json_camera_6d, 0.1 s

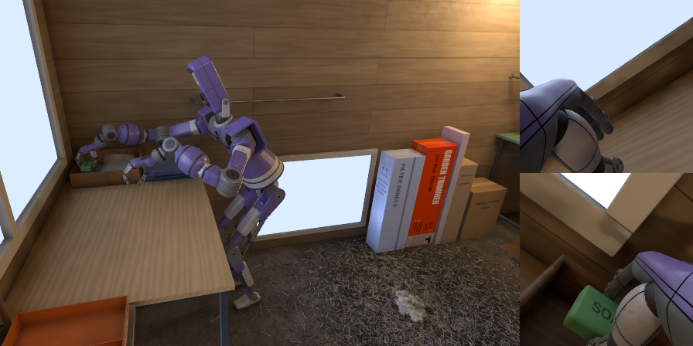R -929 -41 1887, -20 91 35, -94 -8 -33, 45, tips 15 15 124, 21 75 126, 4 75 125, -13 76 122. L -533 34 1491, -37 89 25, 86 23 45, 31, tips 15 -24 124, 21 -70 125, 4 -70 125, -13 -70 121. Base. Camera 837, 2 -92 -40
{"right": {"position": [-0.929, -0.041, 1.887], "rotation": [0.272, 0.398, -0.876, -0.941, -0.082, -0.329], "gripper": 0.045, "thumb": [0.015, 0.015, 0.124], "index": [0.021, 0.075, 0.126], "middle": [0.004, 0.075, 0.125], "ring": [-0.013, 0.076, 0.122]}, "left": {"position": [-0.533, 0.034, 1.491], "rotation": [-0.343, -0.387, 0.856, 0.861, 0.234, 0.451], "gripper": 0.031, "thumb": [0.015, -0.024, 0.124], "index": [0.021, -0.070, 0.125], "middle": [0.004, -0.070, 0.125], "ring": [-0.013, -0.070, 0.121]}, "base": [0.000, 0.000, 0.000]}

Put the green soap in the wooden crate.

{"right": {"position": [-0.927, -0.027, 1.887], "rotation": [0.271, 0.398, -0.876, -0.939, -0.090, -0.332], "gripper": 0.030, "thumb": [0.014, 0.033, 0.121], "index": [0.020, 0.065, 0.124], "middle": [0.004, 0.070, 0.124], "ring": [-0.013, 0.074, 0.121]}, "left": {"position": [-0.533, 0.034, 1.491], "rotation": [-0.343, -0.387, 0.856, 0.861, 0.234, 0.451], "gripper": 0.032, "thumb": [0.015, -0.023, 0.124], "index": [0.021, -0.070, 0.125], "middle": [0.004, -0.071, 0.125], "ring": [-0.013, -0.070, 0.121]}, "base": [0.000, 0.000, 0.000]}
